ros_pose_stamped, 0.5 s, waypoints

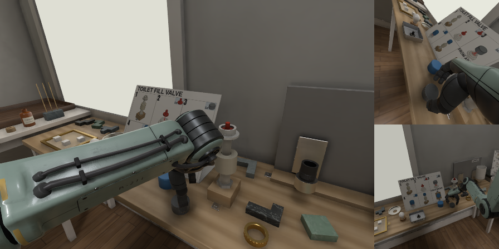R 553 72 51, 0 0 -100, 56 83 0, 61, tips 19 16 148, 31 96 150, 9 96 149, -14 48 80. Base. Camera 298 -230 416, 64 67 -38, 71 -70 -4
pose: {position: {x: 0.5532, y: 0.0717, z: 0.0508}, orientation: {x: -0.295, y: -0.956, z: -0.002, w: 0.000}}
gripper: {position: 0.0610}
thumb: {thumb_x: 0.0194, thumb_y: 0.0160, thumb_z: 0.1485}
index: {index_x: 0.0311, index_y: 0.0960, index_z: 0.1498}
middle: {middle_x: 0.0085, middle_y: 0.0962, middle_z: 0.1494}
ring: {ring_x: -0.0138, ring_y: 0.0484, ring_z: 0.0800}
base: {forward: 0.0000, left: 0.0000, turn_left: 0.000}

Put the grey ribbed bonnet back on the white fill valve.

pose: {position: {x: 0.5535, y: 0.0722, z: 0.0231}, orientation: {x: -0.291, y: -0.957, z: 0.001, w: -0.001}}
gripper: {position: 0.0478}
thumb: {thumb_x: 0.0195, thumb_y: 0.0234, thumb_z: 0.1485}
index: {index_x: 0.0311, index_y: 0.0892, index_z: 0.1498}
middle: {middle_x: 0.0085, middle_y: 0.0909, middle_z: 0.1494}
ring: {ring_x: -0.0138, ring_y: 0.0484, ring_z: 0.0792}
base: {forward: -0.0001, left: 0.0000, turn_left: 0.000}
